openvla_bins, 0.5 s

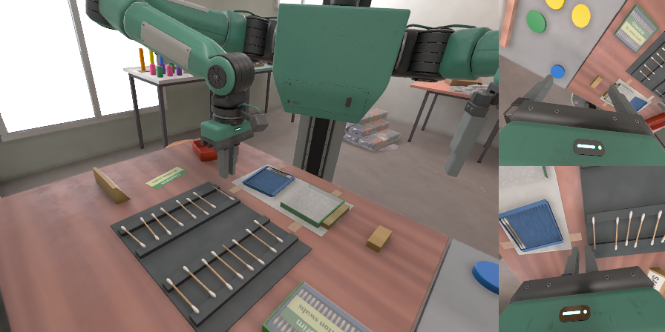R -49 10 593, -7 86 50, -65 34 -68, 12. L 301 11 300, -6 87 49, -94 -22 28, 110. Camera 351, 6 -87 -49

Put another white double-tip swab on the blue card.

83 156 103 125 132 128 29 128 128 128 128 128 128 255
